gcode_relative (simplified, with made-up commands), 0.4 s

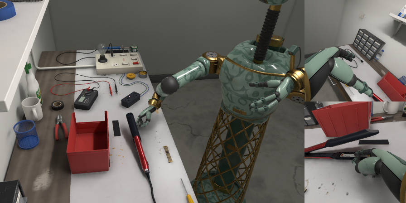R 311 -343 15, 53 56 -63, 60 -78 -20, 0, tips 28 65 79, 28 95 101, 4 34 53. L 380 63 415, 23 -88 -43, -94 -32 16, 81, tips 13 10 103, 18 -89 104, 3 -89 105. Camera 1100 150 839, -70 -42 -58, -54 84 5

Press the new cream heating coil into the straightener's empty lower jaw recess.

T1 G91 G1 X-23.0 Y-37.9 Z20.3 A0.0 B0.1 C0.0 S0.0
T1 M100 (index) -4.5 -5.2 1.0
T2 G91 G1 X1.8 Y-2.5 Z-0.4 A0.0 B0.2 C0.0 S80.6
